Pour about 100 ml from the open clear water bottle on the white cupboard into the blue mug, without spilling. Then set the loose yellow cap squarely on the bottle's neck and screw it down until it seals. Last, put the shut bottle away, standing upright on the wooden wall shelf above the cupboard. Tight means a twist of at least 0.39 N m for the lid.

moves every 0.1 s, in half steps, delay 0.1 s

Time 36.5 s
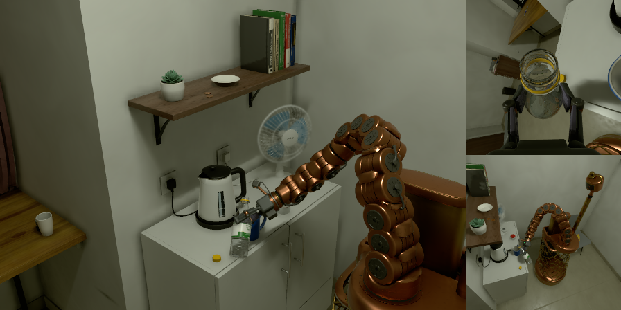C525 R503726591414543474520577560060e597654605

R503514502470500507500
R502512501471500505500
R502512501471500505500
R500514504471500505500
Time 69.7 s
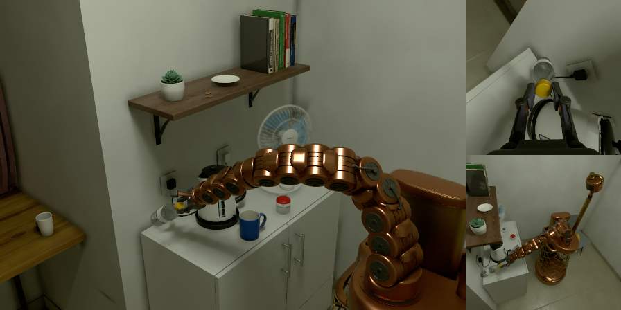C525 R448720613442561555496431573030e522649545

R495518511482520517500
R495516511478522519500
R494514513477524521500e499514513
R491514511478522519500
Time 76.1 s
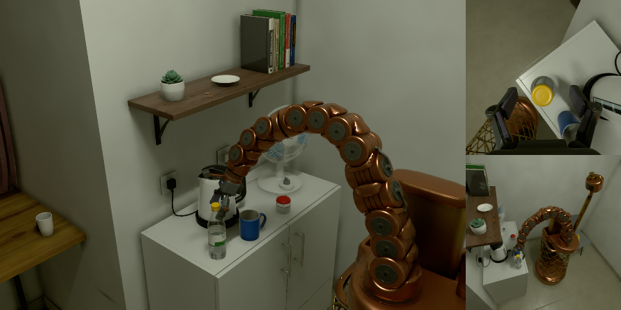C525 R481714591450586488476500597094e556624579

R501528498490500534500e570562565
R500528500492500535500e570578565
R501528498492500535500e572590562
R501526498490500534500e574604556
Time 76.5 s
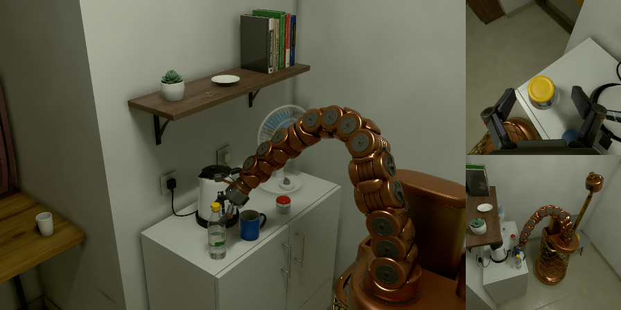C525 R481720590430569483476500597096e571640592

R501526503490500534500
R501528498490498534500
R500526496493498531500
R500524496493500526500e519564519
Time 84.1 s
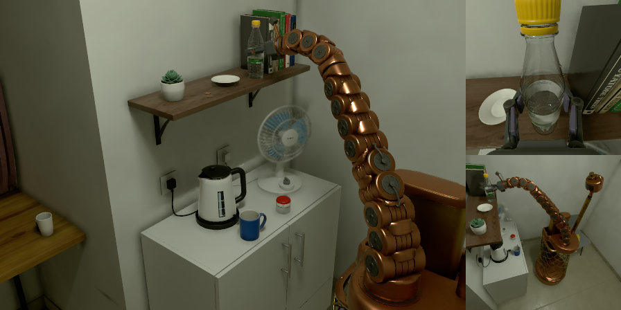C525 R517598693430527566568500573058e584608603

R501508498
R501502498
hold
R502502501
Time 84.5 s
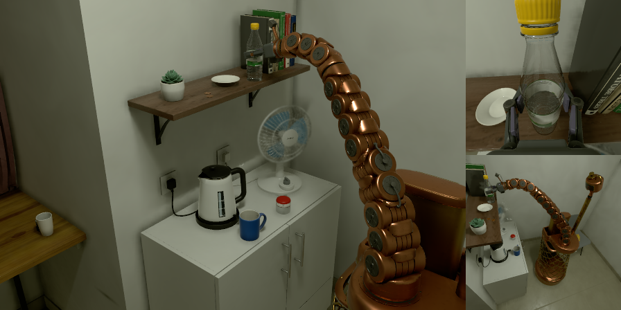C525 R517600692430527566568500573058e584607601

hold
hold
R500504500498500499529
hold
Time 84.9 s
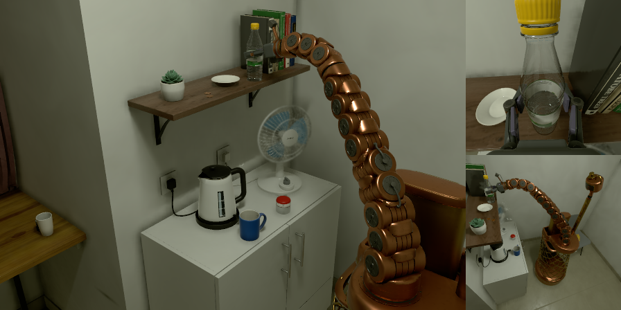C525 R517600693429527566568500573058e584607602

hold
hold
hold
hold
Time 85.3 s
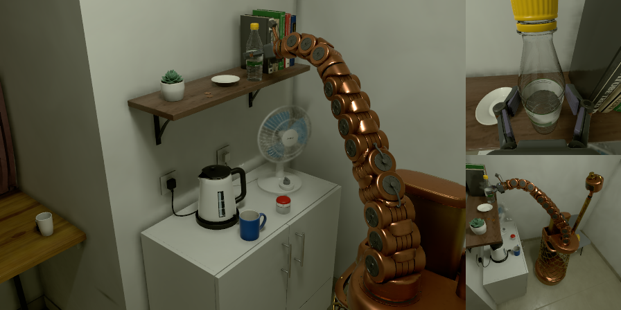C525 R517600693430528565568500573086e584607602

R505498496
R511496490
R524492477500500500503
R539492463
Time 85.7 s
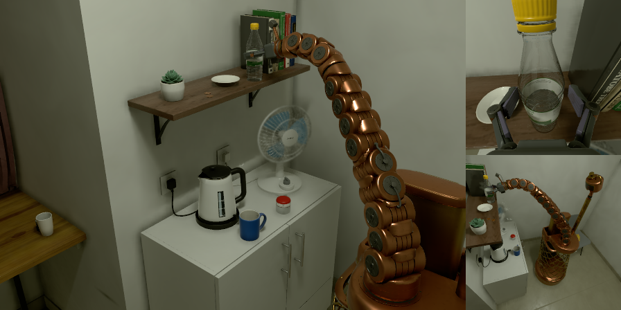C525 R518600691430528565568500573087e586605598

R553492449500500500506
R560488441
R560488441
R557490443
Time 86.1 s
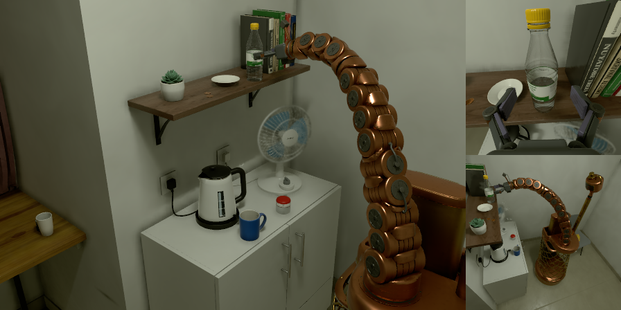C525 R530598681429526566568500573093e598595583

R548494457498500496503
R533494474
R515498488
R507498497
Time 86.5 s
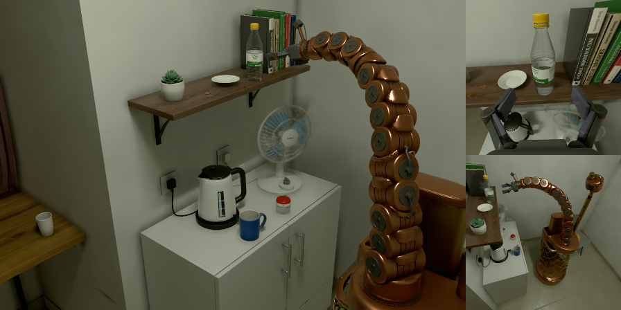C525 R538597672429527566568500573096e604592577

hold
hold
hold
hold
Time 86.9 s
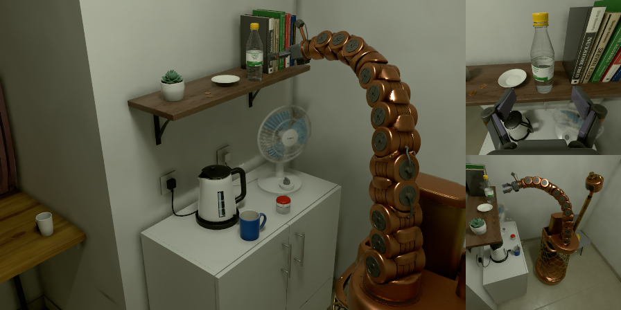C525 R539597672430528565568500573096e604592576

hold
hold
hold
hold
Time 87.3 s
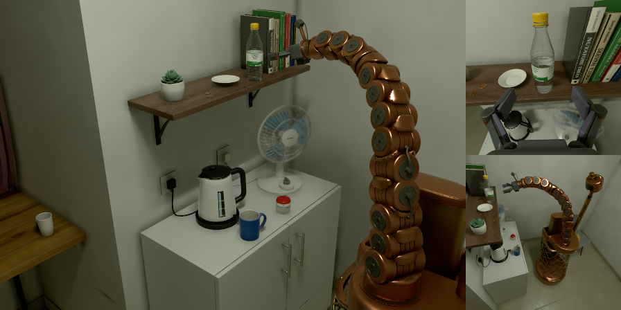C525 R539597672430528565568500573096e604592576

hold
hold
hold
hold
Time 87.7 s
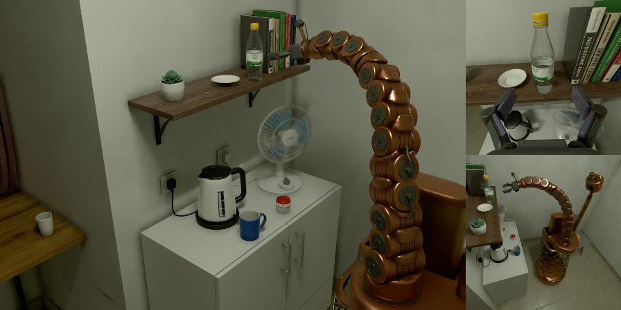C525 R539597672430528565568500573096e604592576

hold
hold
hold
hold
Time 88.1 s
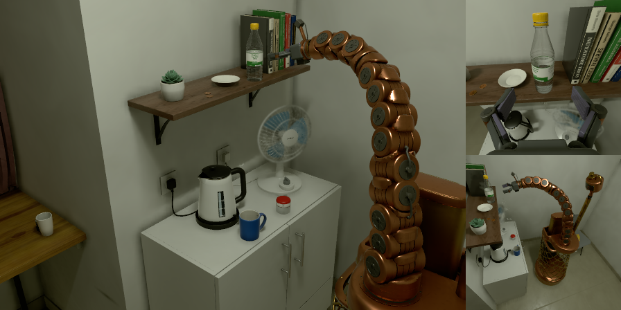C525 R539597672430528565568500573096e604592576

done
